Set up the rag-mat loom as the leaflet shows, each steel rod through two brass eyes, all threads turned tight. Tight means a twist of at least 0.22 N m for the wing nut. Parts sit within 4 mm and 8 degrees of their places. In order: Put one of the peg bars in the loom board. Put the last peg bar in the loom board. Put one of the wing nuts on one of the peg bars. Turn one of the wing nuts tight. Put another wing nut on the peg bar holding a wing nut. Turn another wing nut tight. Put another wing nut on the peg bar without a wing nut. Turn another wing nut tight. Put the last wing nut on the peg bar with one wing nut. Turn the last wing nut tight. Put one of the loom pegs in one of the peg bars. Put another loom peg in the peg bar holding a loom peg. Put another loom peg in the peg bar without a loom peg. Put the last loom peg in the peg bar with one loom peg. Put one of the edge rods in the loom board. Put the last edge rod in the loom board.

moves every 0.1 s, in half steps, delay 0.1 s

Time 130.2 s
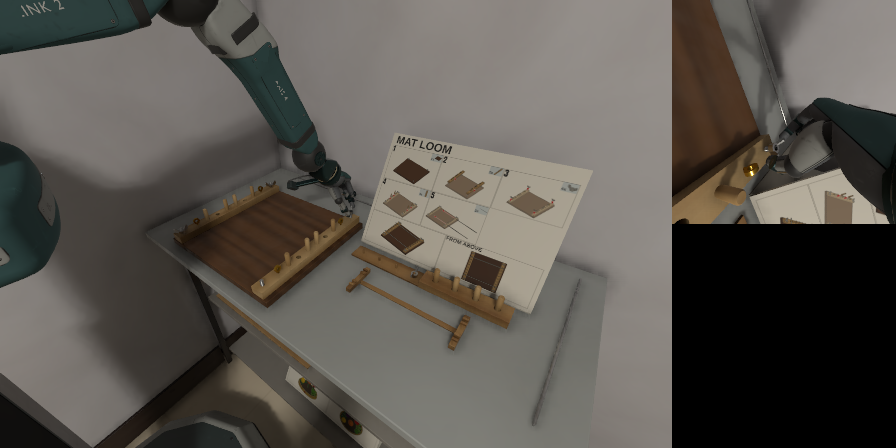C534 R506610436534593489531500595018t515524624i515570625m507544567e450485378

R500510500t500503500i501496500
R500508500t500501500i500499500
R500504500500500500500t500499500i500501500
Rt500497500i500504500
R500500500t500496500i500505500
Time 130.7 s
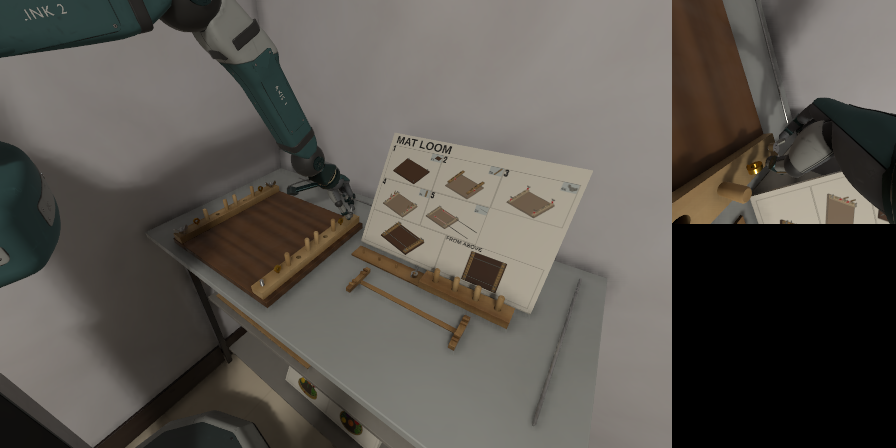C534 R506611436537592489528500596019t515522624i515570625m507544567e450487379

hold
hold
Ri500501500m500500504
Ri500501500m500500505
Rt500499500m500500506
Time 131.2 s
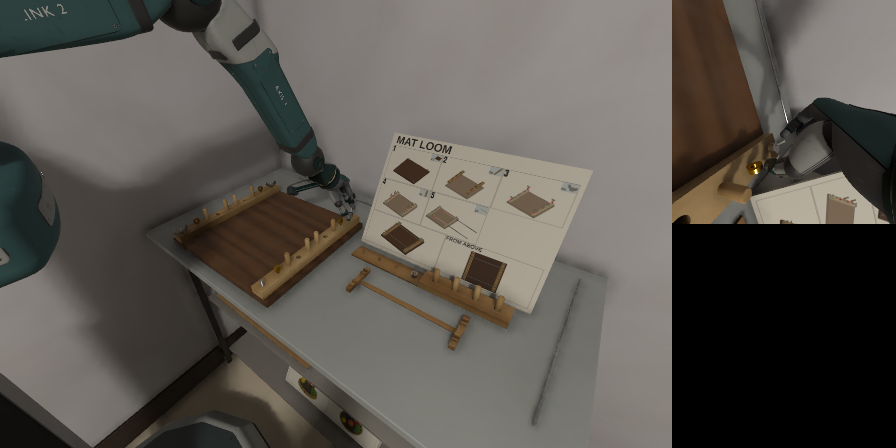C534 R506611436537592489528500596026t515519624i515575625m507544569e450487379

hold
hold
R518498500502512509500
R536498503504522517500m499500501
R536498511505526520500
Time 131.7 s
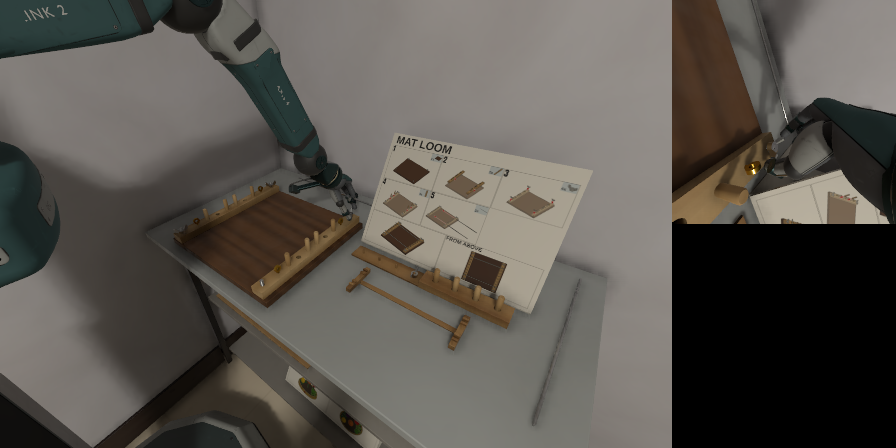C534 R508611436533594488533500594027t515518624i515576625m507544573e450487378

R525500517505524520500m500500501
R512500511505524520500
R502500500503524519500
R491500496503522519500
R484500500503522519500
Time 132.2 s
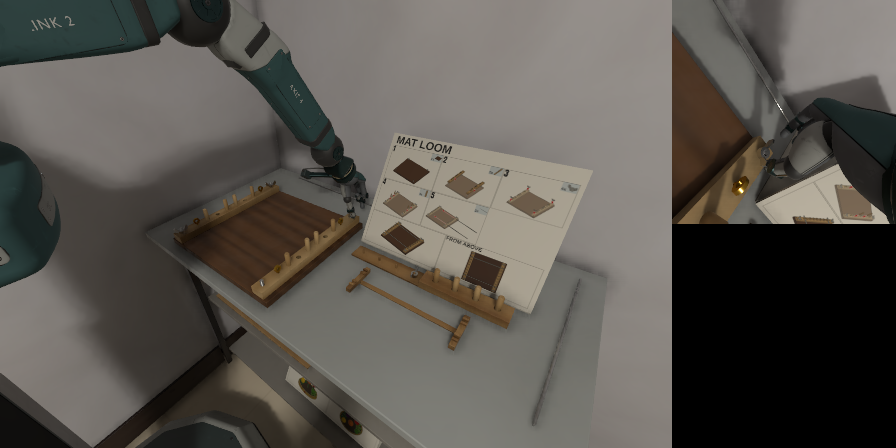C534 R511612438513598487552504585026t515518624i515576626m506544574e452491377

R482502506504522517500
R487502511504522517500
R492502516501522519500t503499500
R499502520502522517500
R504502524501514511500t505501500
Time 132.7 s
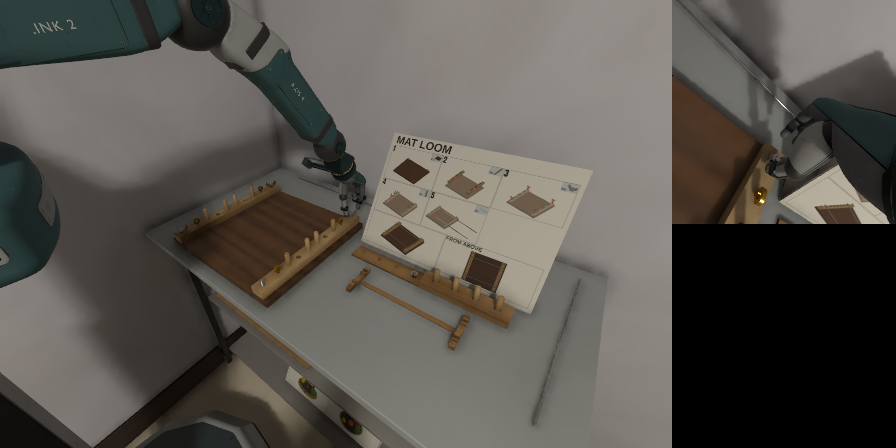C534 R508612440494599489566512574029t512516624i515576626m506544574e452493378

R510500525
R517500521t505504500
R525500517t503505500
R529500507500502498500t502506500
R531500500t500506500
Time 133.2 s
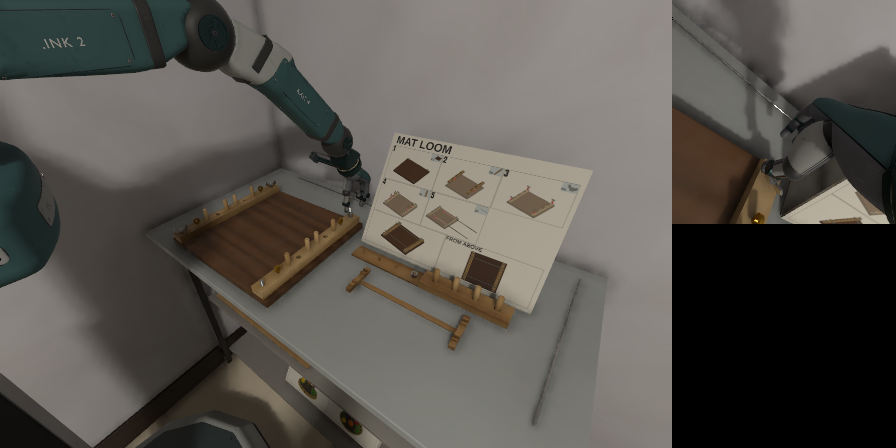C534 R511613445490599490569514571030t518515625i515576626m506544574e452499379

R527502490500504500500t498506500
R521502483500504500500t497505500
R514502477500504500500t496503500
R509500473500504500500t495501500
R500500473t494499499
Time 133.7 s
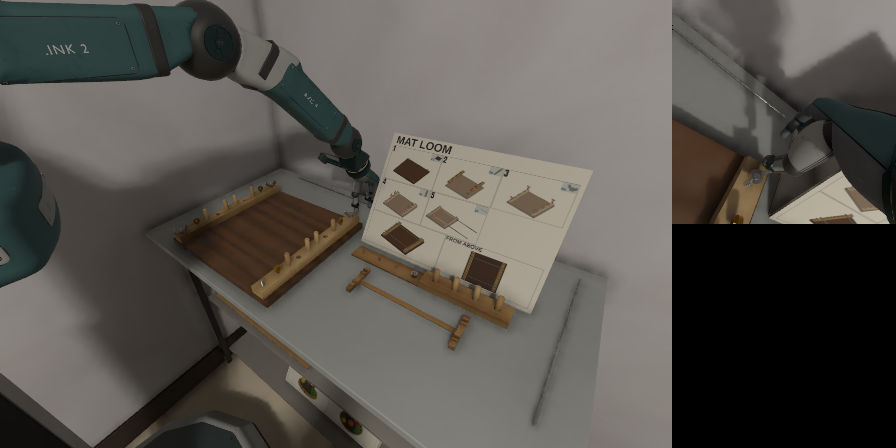C534 R517613442490599490572514568023t519522625i515576626m506544574e454502377

R492500473500502500500t494498499
R483500479t495496500
R475500485500498500500
R470500495t498494500
R471500501500496500500t500494500
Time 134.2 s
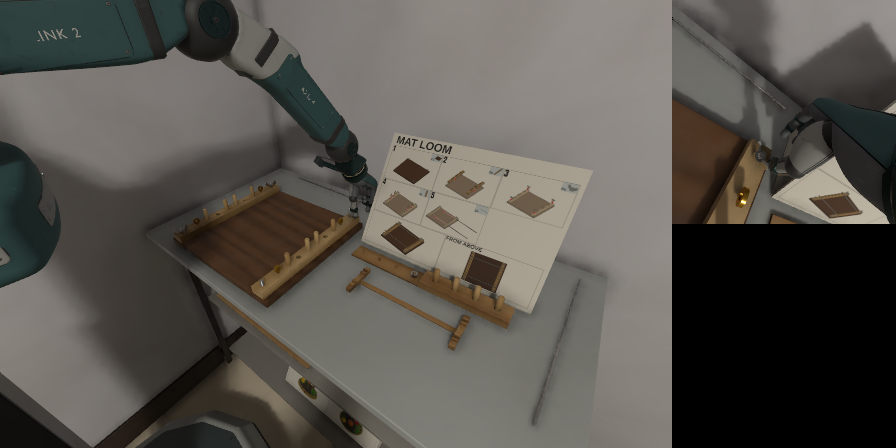C534 R513613437490599491572514568023t512522624i515576626m506544574e455496376

R473500510500496500500t501494500
R477500517500496500500t503494501
R484500523500496500500
R491500527500496500500t505497501
R501498527t506500501
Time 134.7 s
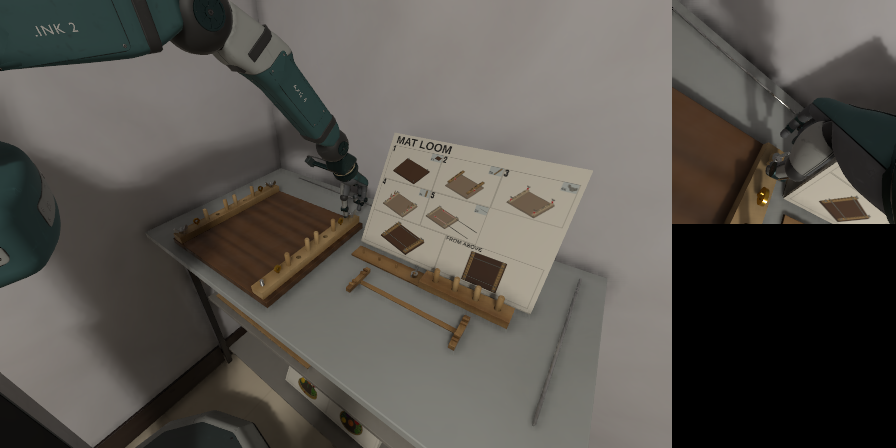C534 R508613440490599490570514570030t511514624i515576626m506544574e452494378

R510498525500498500500t506502500
R517500521t506504500
R525500517t505506500
R529500509500504500500t503508499
R531500500t500509499
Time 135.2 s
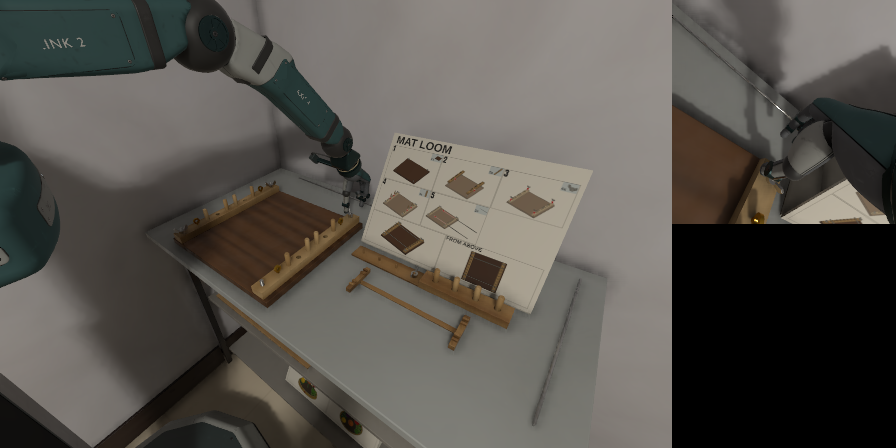C534 R512613445490599490569514571032t519513625i515576626m506544574e452501379

R527500490502504499500t498508499
R522502485502504499500t497507499
R514502479500504500500t496505500
R509502473500504500500t495502500
R501500471500504500500t495500500
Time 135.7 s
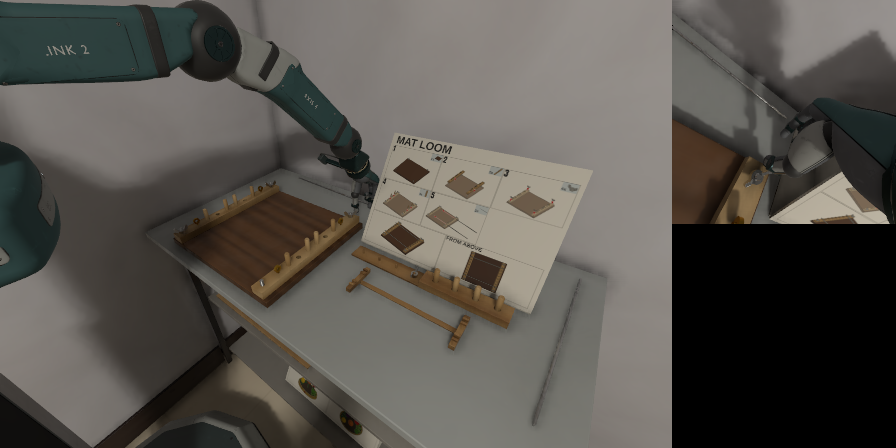C534 R517613442490599491572514568022t519522624i515576626m506544574e454502377

R492500473t495498500
R483498479t495496500
R475500485500498500500t496495501
R470500495500496500500t498494501
R469500500t499493501
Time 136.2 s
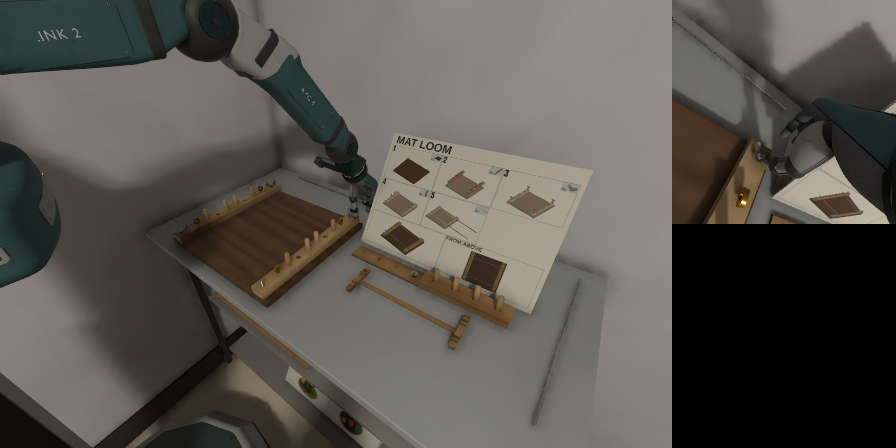C534 R513613437490599491572513568022t512523624i515576626m506544574e455496376

R473500510500496500500t501493500
R477500517500496500500t502494500
R486500523500496500500t504495500
R491500527500496500500t505497500
R501500527t506499501
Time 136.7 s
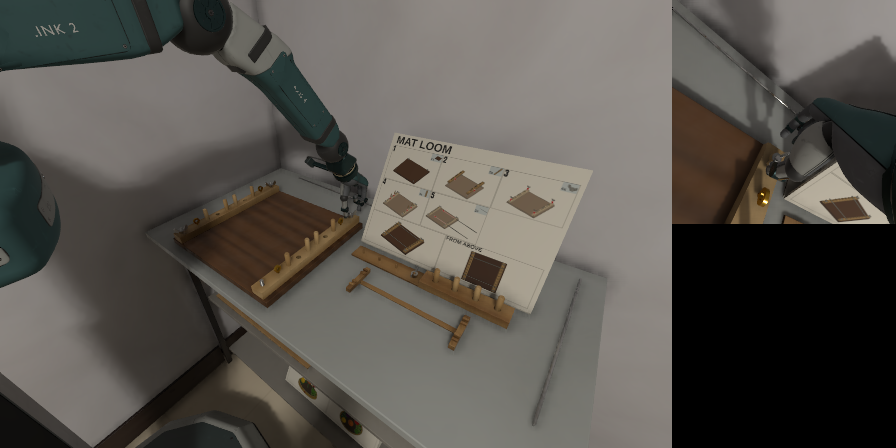C534 R508613440490599491570513570030t511514624i515576626m506544574e452494378

R508498525500498500500t506502501
R517498521t505504500
R525500517500502500500t505507500
R529500509t503508500
R531500500500504500500t501509500
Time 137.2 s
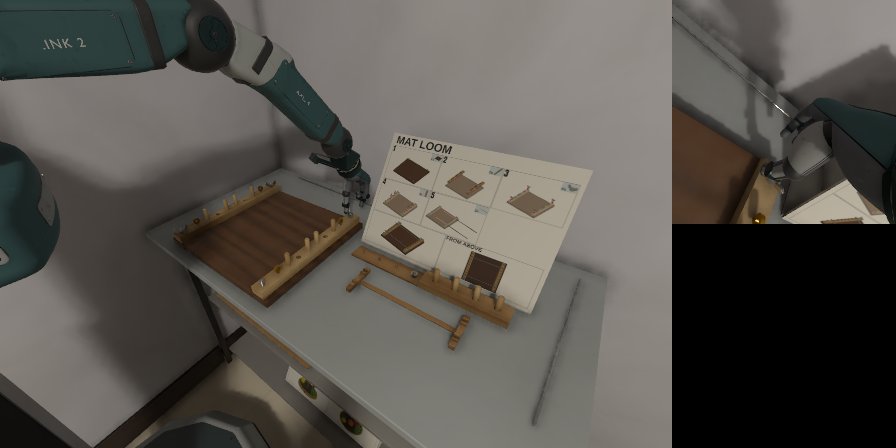C534 R511613445490599490569514571033t518512625i515576626m506544574e452500379

R527500490t499509499
R523502483500504500500t497507499
R516502479500504500500t496505499
R509502473500504500500t495502499
R501500471t495500500
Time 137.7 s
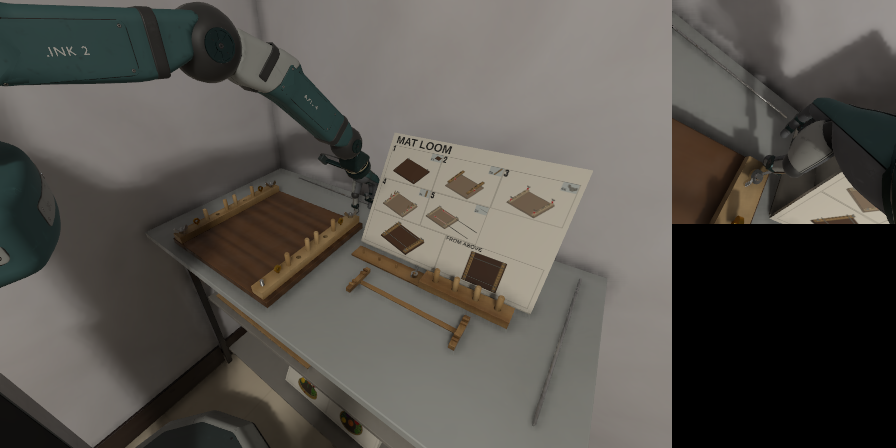C534 R517613442490599490572514568023t519522624i515576626m506544574e454503377

R490500473500502500500t495498500
R480498483t495496500
R474500489500498500500t496495500
R481500495t498494501
Rt500493501
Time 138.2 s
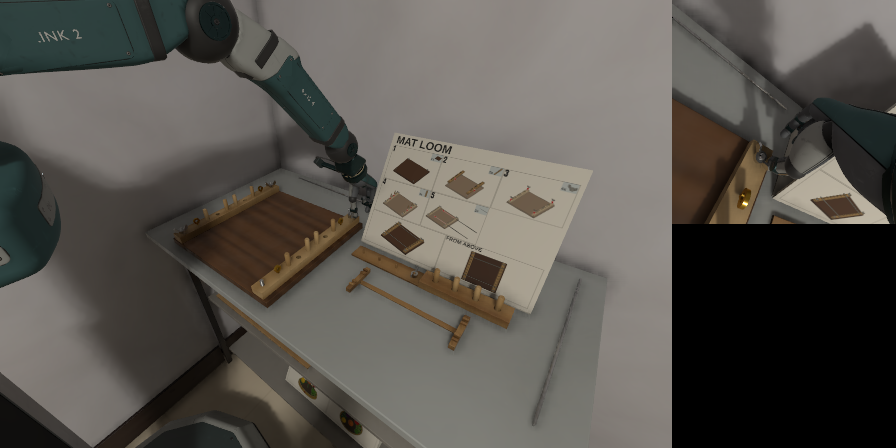C534 R513613437490599491572514568022t513523623i515576626m506544574e454496376

Rt501493501
Rt502493501
R498500500
Rt503494501
Rt503495500
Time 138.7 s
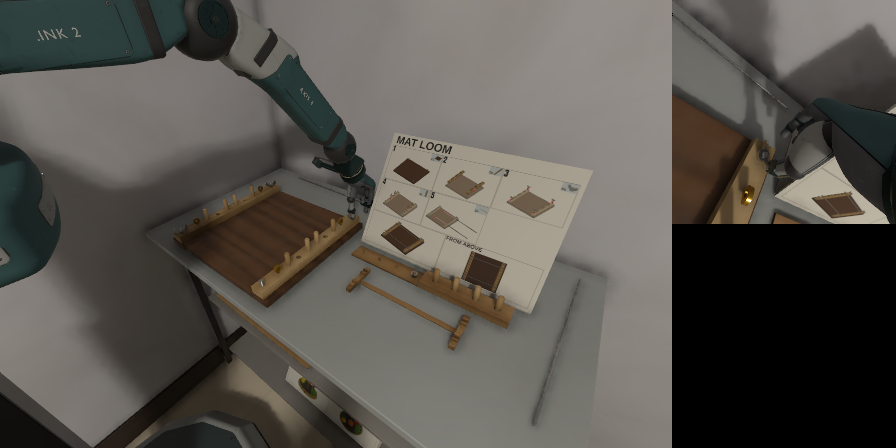C534 R513613437490599490572514568027t513518625i515576626m506544574e454496376

Rt503496500
Rt503497500
Rt503498500
R498500500
R490500500t503499500
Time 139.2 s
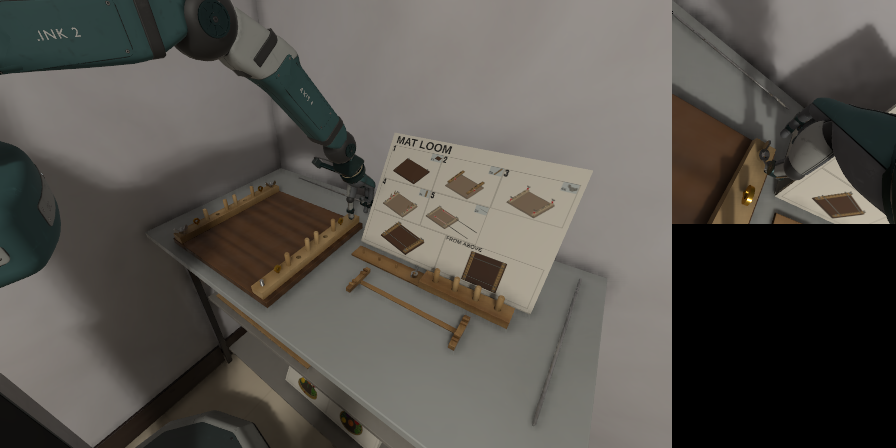C534 R513613437490599490572514568029t514516624i515576626m506544574e454496376

R479498501500498500500
R477498509500496500500t503499500
R479500517500496500500
R485500525500496500500t503500500
R493500527500496500500
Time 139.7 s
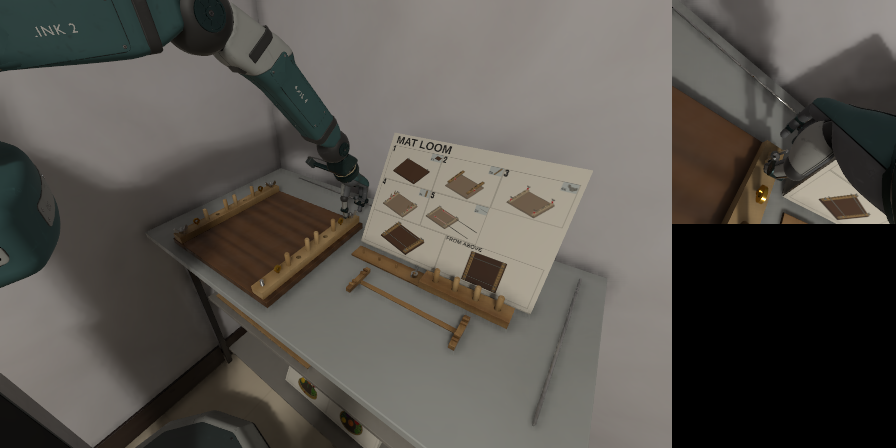C534 R508613439490599490570514570030t514515624i515576626m506544574e453494377

R505500528t504502500
R514500526t503503500
R522500520t503505500
R526500511t501506500
R531500501500504498500t500507500
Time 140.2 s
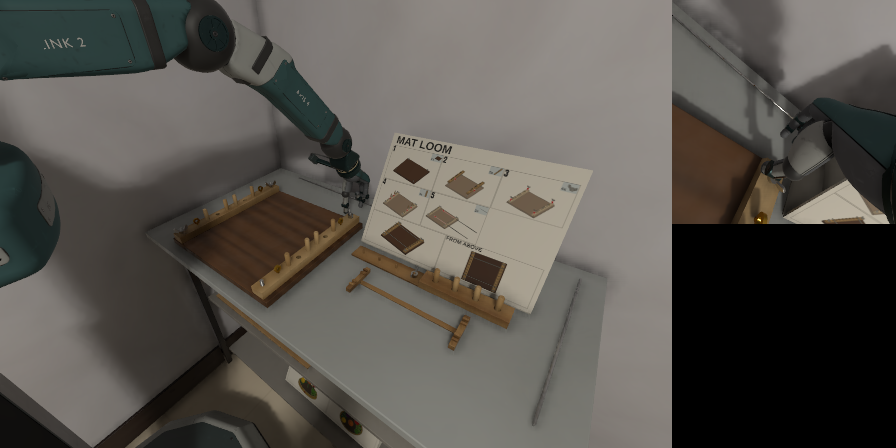C534 R511613445490599490569514571030t518514625i515576626m506544574e452501379

R531502493t498507500
R527502484500504500500
R518502478500504500500t496504500
R509500473500504500500
R501500471500504500500t495500499
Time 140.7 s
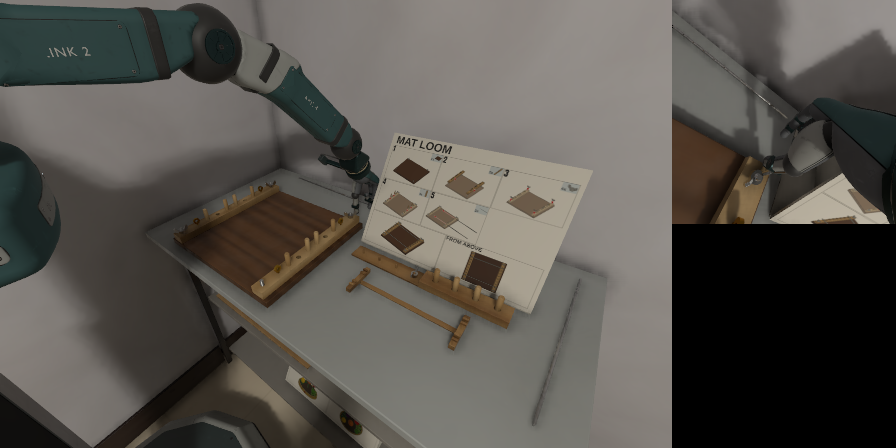C534 R517614442490599490571514569023t518521625i515576626m506544574e454503377

R491500471t495498499
R481500477
R472500487500498500500t496495500
R468500496t498494501
R470500505500496500500t499493501
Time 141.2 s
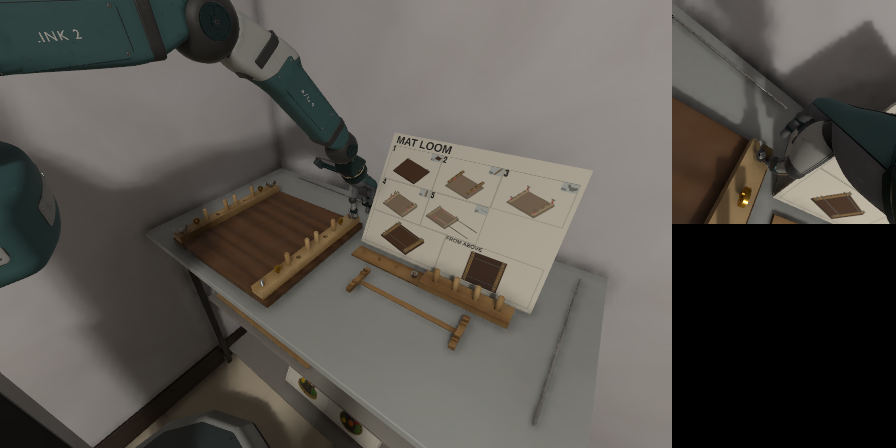C534 R513614437490599491572514568022t513523623i515576626m506544574e455496376

R477498509500494498500t501492501
R488486505498486493500t503493501
R498472500495476488500t505504501i500494500
R492470492494470484500t505513500i500488500
R481478485492470482500i500488500
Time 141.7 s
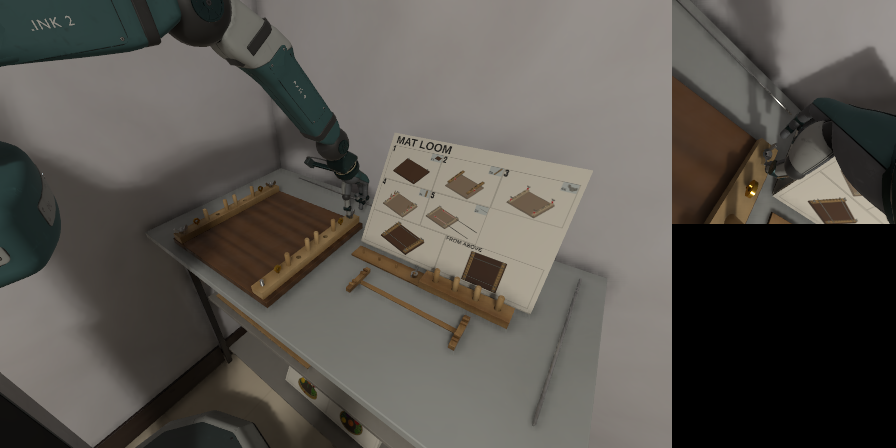C534 R510610437498599487564511576024t513519625i515573626m506544574e453491377

R482488489492470482500t501506499i500494499
R488496497492470482500t502518495i503483495m500500497
R491502502492470482500t501504499i501494499m500500499
R493500502492470482500t501514496i502484495m500500498
R493500502493470480500t499494502i498507502m500500502
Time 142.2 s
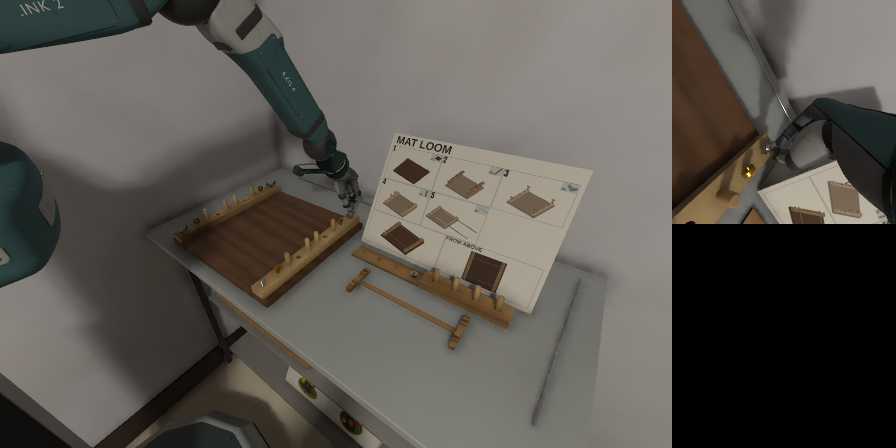C534 R507608436518597483542508590000t516537622i517555623m507544573e451485377

R491500502493470480500t500504499i500497499m499500500
R491502502491470479500t499492502i498510503m500500502
R492502500491472479500
R492504500491472479500t499494502i499507502m500500501
R492504500491472479500
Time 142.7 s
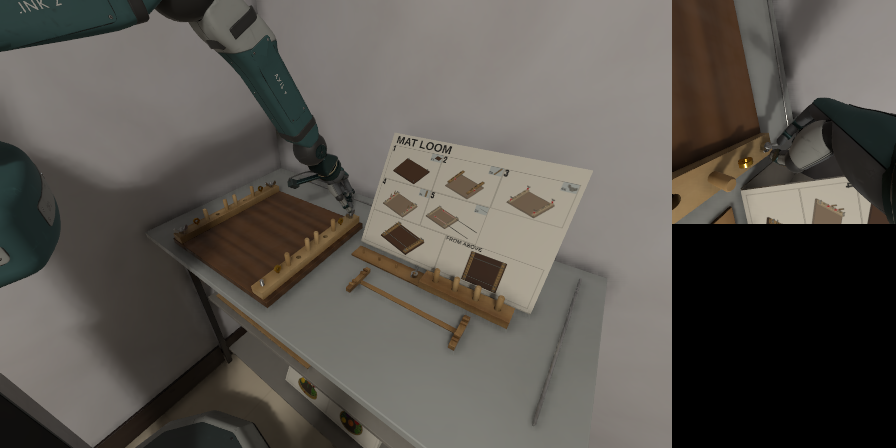C534 R506608436540590484518509598004t515533623i516561625m507544575e449484379

R492508498491472479500
R492514498493476480500
R496518499495484486500
R498520500497496497500
R502510500500510510500
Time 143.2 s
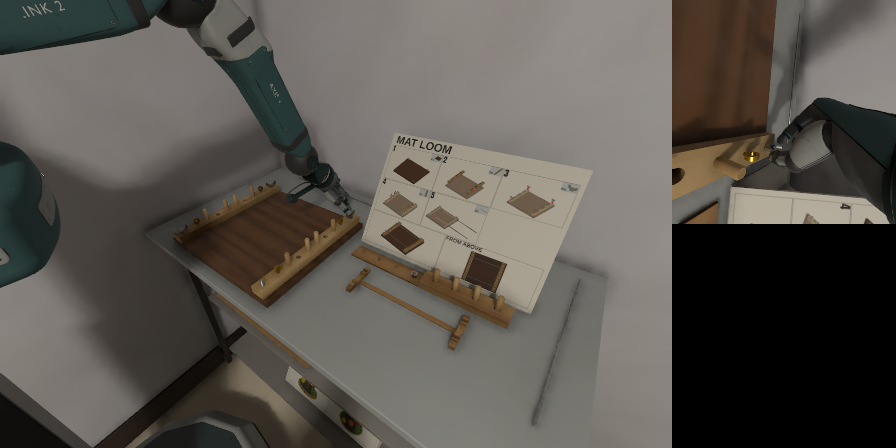C534 R505611436556582488500514599007t514531624i516562625m506544575e448486380

R506504501501520521500
R507498504502528525500
R510498502504530526500t502501500
R510498502504530524500
R510498500505530522500
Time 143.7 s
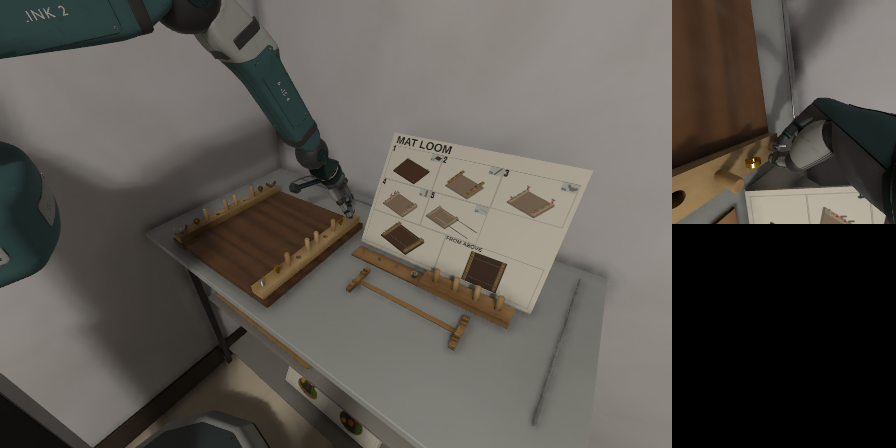C534 R506612436537591481518514597008t514530625i516562625m506544575e449487379

R508498500507532522500
R508500500507532520500t502503499
R507500498508532518500
R507500498508532518500i499501500
R507500498508534516500t501504499
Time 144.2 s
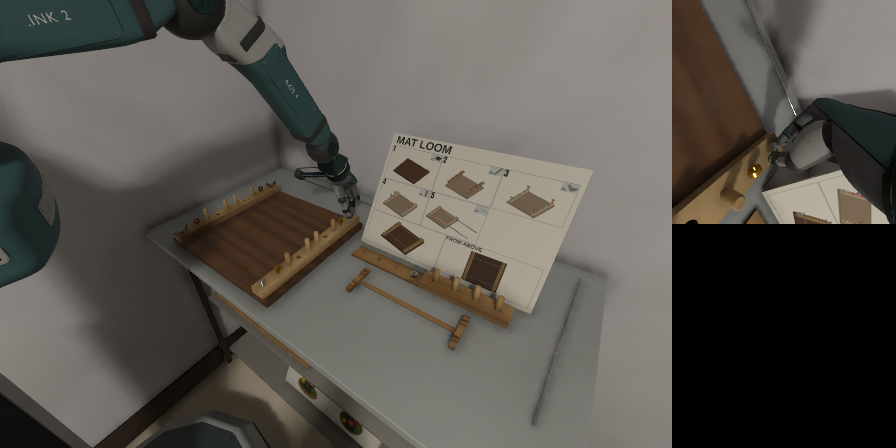C534 R506612436514597479542514590008t515530624i516562625m506544575e451489378

R505500497510534517500t502504499
R505500495511534515500
R505500495511534515500t503505499i499501500
R505500495511534513500
R505500495513534514500
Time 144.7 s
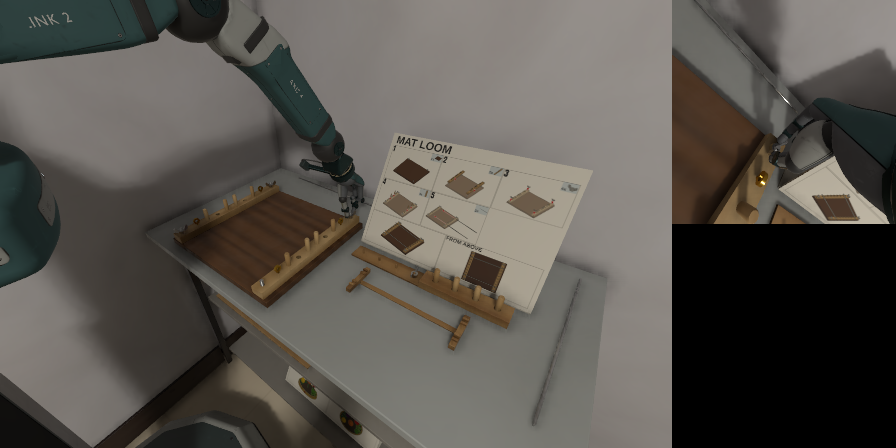C534 R506612436494599487565514575008t514530624i515563625m506544575e452490377

R506500493514534512500
R506500493514534512500t504505499
R504500493514534512500t505505500
R504500493516534512500t506506500
R502500490516534510500t507506499
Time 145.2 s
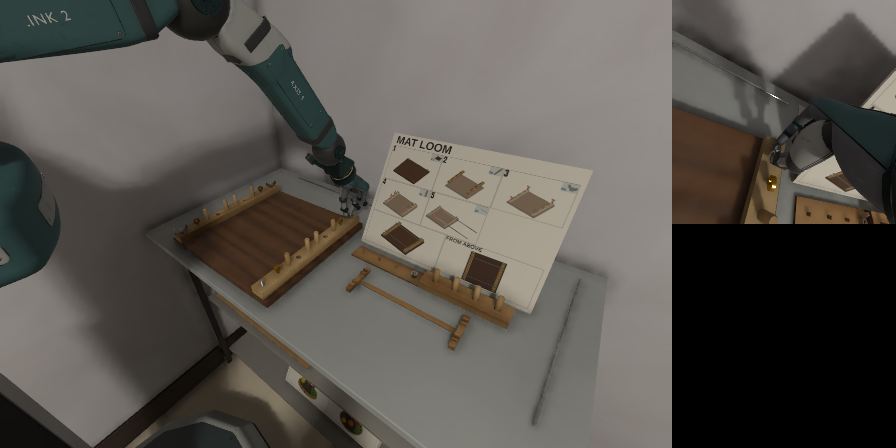C534 R507612436482598503583514554008t512530625i515563625m506544575e453489376

R502502490516534508500t508506499
R502502490518534509500i499499501
R502502490518534509500t509505499
R502502490521534507500t510505499i499498500
R500504490521532507500i499497499
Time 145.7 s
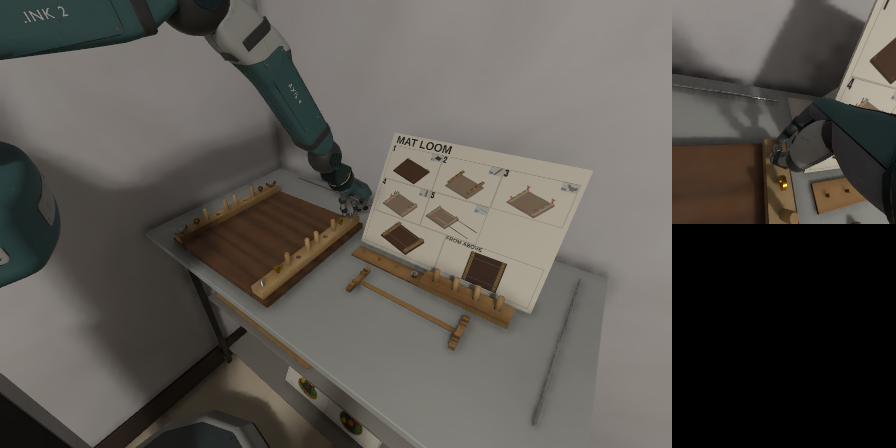C534 R506612435479595524595513530008t512531625i515565627m506544575e454488375

R498502491523532506500t511506498
R498502491526530504500t512506498i499494498
R498502491526530504500t513506499i499493498
R499504489526528504500t514505499i500491498
R499504489528526503500t515505499i500489497
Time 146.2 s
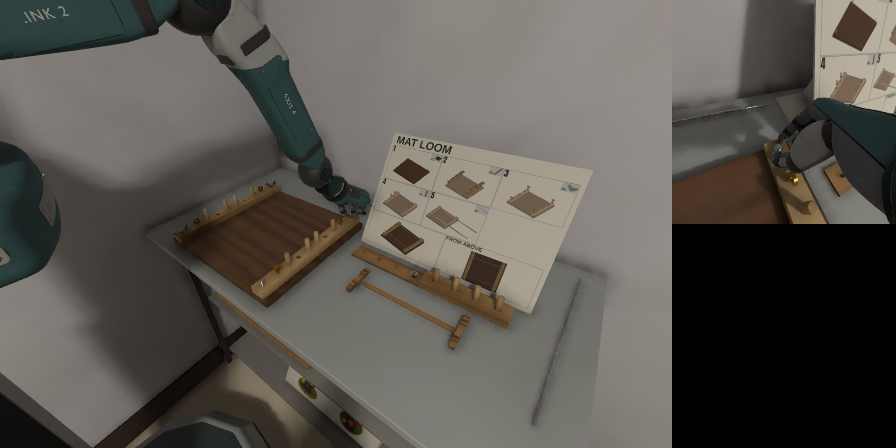C534 R506612435485586549599513507009t511532624i515568627m506544575e454488375

R497504489529524501500t516505499i500488497
R498502491520516501500i500487496
R500502494t517505499i500486496
Rt518505499i500485496
R500500494500502502500t519505498i500484495
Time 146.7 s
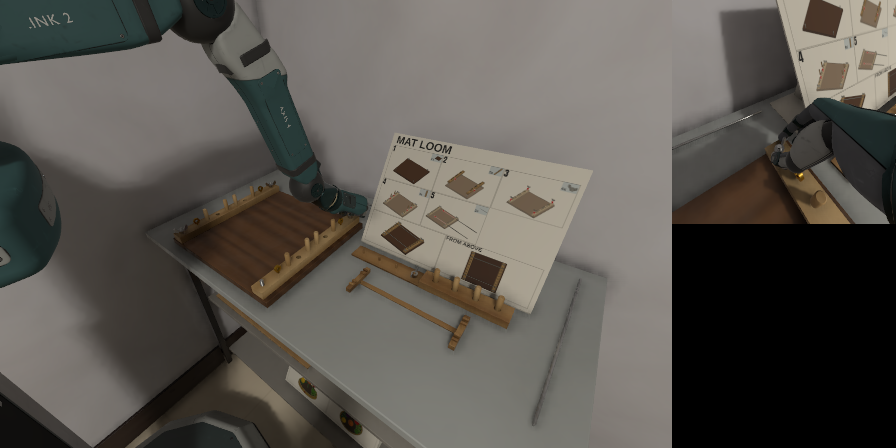C534 R506612435492576564599513497009t511532624i515568626m506544575e455490375

R501500496498500501500i501483495
R501500496487494501500t520505499i501482495
R502498499479486503500t509505499i501488497m500500499
R502496500473480501500t505511498i502484496m500500497
R502496500471476501500t504518494i503478493
